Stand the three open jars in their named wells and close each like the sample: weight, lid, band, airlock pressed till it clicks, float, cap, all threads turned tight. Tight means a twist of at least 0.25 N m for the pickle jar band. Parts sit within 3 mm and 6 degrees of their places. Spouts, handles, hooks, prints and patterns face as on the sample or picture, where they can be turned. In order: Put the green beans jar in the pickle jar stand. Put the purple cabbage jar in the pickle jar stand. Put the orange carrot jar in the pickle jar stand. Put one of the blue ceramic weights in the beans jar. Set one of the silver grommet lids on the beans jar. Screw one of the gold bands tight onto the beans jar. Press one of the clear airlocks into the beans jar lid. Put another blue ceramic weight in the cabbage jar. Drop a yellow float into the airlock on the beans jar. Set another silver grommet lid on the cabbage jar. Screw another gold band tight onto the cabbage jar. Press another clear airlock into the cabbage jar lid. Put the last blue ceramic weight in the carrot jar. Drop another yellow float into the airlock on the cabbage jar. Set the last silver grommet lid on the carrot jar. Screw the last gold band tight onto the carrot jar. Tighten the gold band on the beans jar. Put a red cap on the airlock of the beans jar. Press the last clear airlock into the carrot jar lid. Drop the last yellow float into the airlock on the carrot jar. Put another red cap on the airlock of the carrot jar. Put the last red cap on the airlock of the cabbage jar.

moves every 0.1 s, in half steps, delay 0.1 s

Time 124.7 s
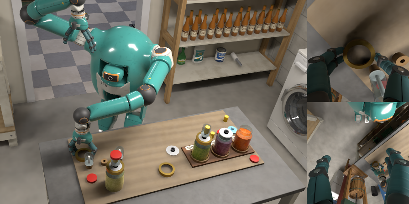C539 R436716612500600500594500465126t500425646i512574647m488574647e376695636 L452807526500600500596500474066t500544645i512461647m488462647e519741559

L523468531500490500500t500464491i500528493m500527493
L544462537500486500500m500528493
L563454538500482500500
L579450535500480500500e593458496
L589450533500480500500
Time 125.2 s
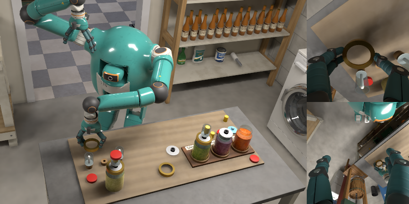C539 R436716612500600500594500465126t500425646i512574647m488574647e376695636 L463798534499600500599501485065t500544645i512462646m488462646e532736557

L594450529502480499500
L593452525502482499500
L592454521502482499500
L589458520502482499500e582448530
L591458519502482499500e578416546
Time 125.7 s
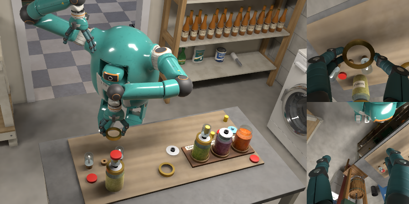C539 R436716612500600500594500465126t500425646i512574647m488574647e376694636 L487785541499600500600501503065t500544645i512462647m488462646e558726560

L593454519502482499500e577410559
L597454518500480500500e579434563
L599458517502480499500e578458561
L599460517502482499500e579480563
L598462515501482498500
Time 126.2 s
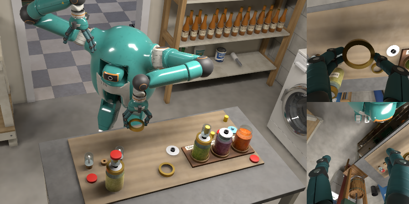C539 R436716612500600500594500465126t500425646i512574647m488574647e376694636 L513773546499600500598501520065t500544645i512462646m488462646e579708575

L600462515501480498500
L601462512500480500500
L601464512500482500500
L601466512499482498500
L601468510501480498500
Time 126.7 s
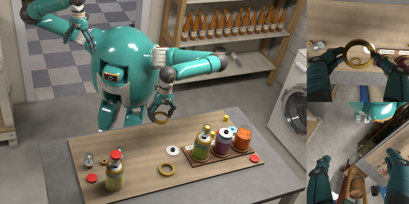C539 R436716612500600500594500465126t500425646i512574647m488574647e376695636 L543762550499600499592501539065t500544645i512462646m488462646e602712596

L602468508502480499500
L604470507500482500500
L604474507499482498500
L606476507501480498500
L606480505502480499500e522526539
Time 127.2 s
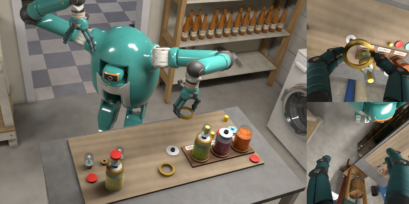C539 R436716612500600500594500465126t500425646i512574647m488574647e376695636 L568755551499600500585501553065t500544645i512462646m488462646e611717608

L607484502500482500500
L606490500499482498500
L606498499499480498500
L604506493499480498500e506496527
L601522488499480498500e502488522
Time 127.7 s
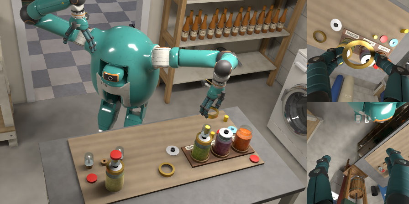C539 R436716612500600500594500465126t500425646i512574647m488574647e376695636 L599753551499600500573501569065t500544645i512462646m488462646e616722619

L594540481499482498500
L571550477500482500500
L543556477500480500500
L522550481499484498500
L511538486499488498500
